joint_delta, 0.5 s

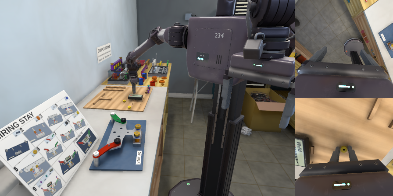R joints 92 119 -136 57 -50 21 66, -21 -738 888, 0 0 -100, -49 -87 0, 27. L joints -25 138 34 104 -76 40 134, 460 302 1248, 0 0 -100, 0 -100 0, 110. Torso joints 851. Base. Camera 880 428 1441, -62 -69 -39, -74 67 -2

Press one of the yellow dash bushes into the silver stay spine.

R468511542521486495499473 L500500500500500500500500 B500500500
